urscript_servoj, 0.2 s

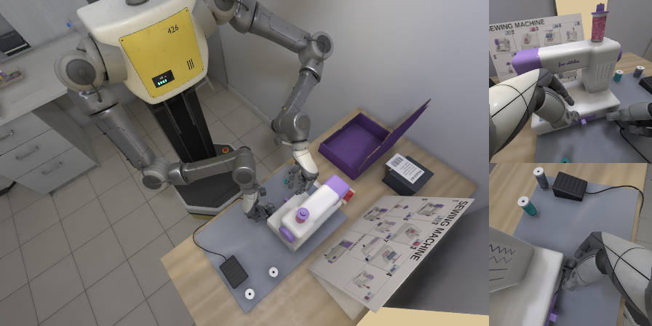R joints 26 6 -49 93 2 -94 160, 606 5 40, 47 52 -72, 3 -82 -57, 0, tips 18 40 122, 19 61 123, 7 49 68, -11 47 60. L joints 38 52 -69 114 13 -49 103, 613 118 122, 7 -48 -88, -100 -9 -3, 5, tips 16 -35 134, 17 -66 135, 7 -47 80, -10 -43 71. Torso joints 783. Base. Camera 805 -187 901, -44 26 -86, 62 78 -8
servoj([0.4454, 0.1116, -0.8489, 1.6269, 0.0295, -1.6443, 2.8008]) # right
rq_move(255) # right
set_thumb([0.018, 0.040, 0.122]) # right
set_index([0.019, 0.061, 0.123]) # right
set_middle([0.007, 0.049, 0.068]) # right
set_ring([-0.011, 0.047, 0.060]) # right
servoj([0.6717, 0.9070, -1.2033, 1.9866, 0.2204, -0.8466, 1.8034]) # left
rq_move(242) # left
set_thumb([0.016, -0.035, 0.134]) # left
set_index([0.017, -0.066, 0.135]) # left
set_middle([0.007, -0.047, 0.080]) # left
set_ring([-0.010, -0.043, 0.071]) # left
set_torso([0.783])
set_base([0.000, 0.000, 0.0000])

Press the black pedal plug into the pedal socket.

servoj([0.4452, 0.1113, -0.8494, 1.6248, 0.0291, -1.6427, 2.8016]) # right
set_thumb([0.023, 0.075, 0.102]) # right
set_index([0.027, 0.028, 0.098]) # right
set_middle([0.007, 0.048, 0.068]) # right
set_ring([-0.011, 0.046, 0.061]) # right
servoj([0.5996, 0.7988, -1.1349, 1.9244, 0.1068, -0.9030, 1.9212]) # left
rq_move(241) # left
set_index([0.017, -0.067, 0.135]) # left
set_base([0.000, 0.000, -0.0005])
